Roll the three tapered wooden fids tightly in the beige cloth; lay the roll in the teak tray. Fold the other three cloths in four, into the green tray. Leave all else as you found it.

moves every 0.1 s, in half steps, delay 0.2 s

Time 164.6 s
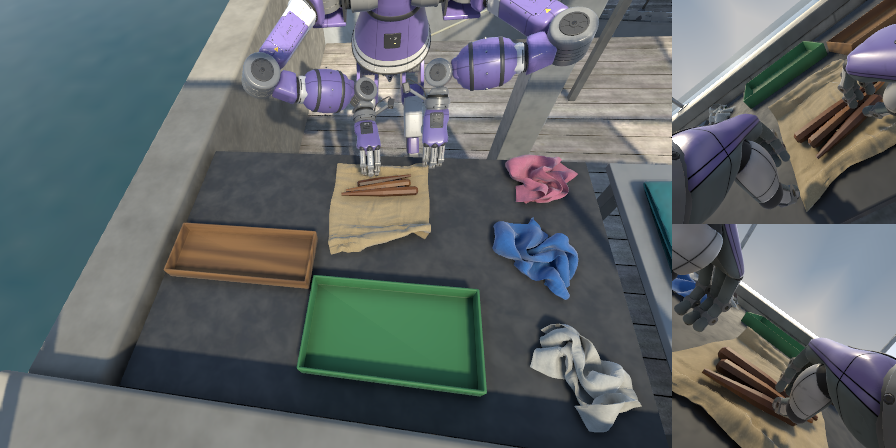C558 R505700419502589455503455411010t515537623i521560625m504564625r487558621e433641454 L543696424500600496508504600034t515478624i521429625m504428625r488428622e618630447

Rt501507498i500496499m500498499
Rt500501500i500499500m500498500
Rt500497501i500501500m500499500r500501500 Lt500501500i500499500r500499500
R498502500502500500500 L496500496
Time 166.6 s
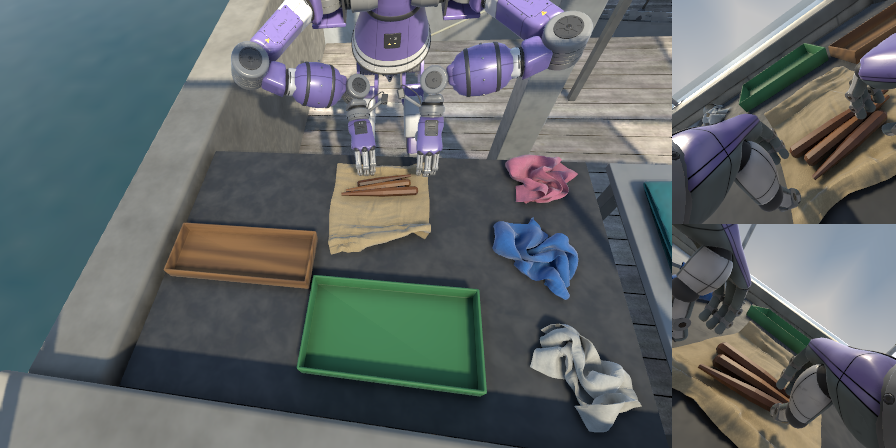C558 R501699419504594466506465406022t515528624i521565625m504565625r487566621e427635457 L537696417496600498506502600044t515483624i521424625m504423625r487423622e614630445

R496500502506498500500t500497500i500502500m500503500r500502500 L495502492502500502500t500502500i500498500m500499500r500498500
R498500500506498500500 L495500492500500504500
R498500500506498498500i500502500r500502500 L493500491500500504500m500499500
L493500489
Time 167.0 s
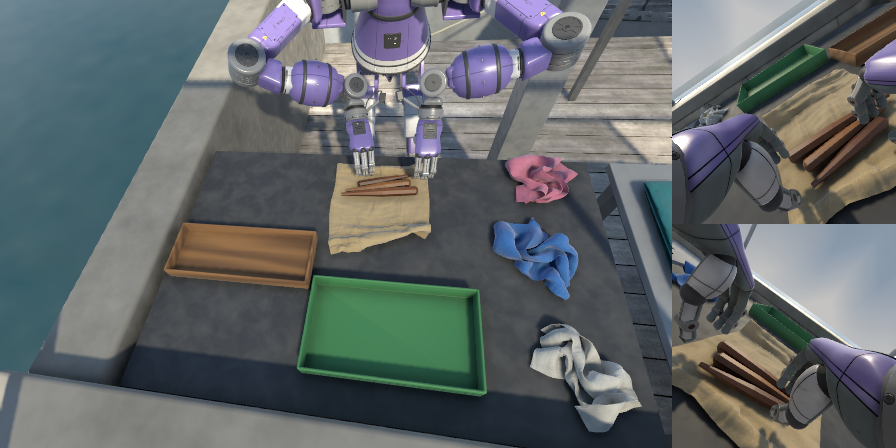C558 R501699419505595469507468405024t515528624i521566625m504566625r487567621e426633458 L536696415494600499506502600045t515483624i521424625m504423625r487423622e614631444

R498498500504498500500 L493500491502498502500
R498498500506498500500t500498500i500502500m500502500r500502500 L493500491502498504500t501502500i500498500m500498500r500498500
R498498500506498498500i500503500r500503500 L493500491500500504500e498496498
R498500500506498498500m500502500 L493500491500500504500m500498500e498496498
